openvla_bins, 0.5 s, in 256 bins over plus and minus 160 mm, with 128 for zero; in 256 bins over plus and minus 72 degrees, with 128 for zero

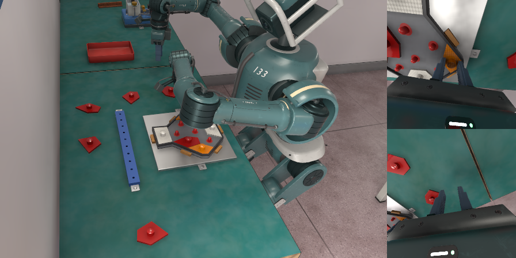R -140 -297 1348, -8 76 65, 6 -64 76, 30. L -24 -62 1189, 8 74 67, -15 -65 74, 28. Base. Camera 762, 8 -76 -64

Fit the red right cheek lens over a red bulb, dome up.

128 128 128 128 128 128 70 125 125 86 127 127 129 66 128 128 128
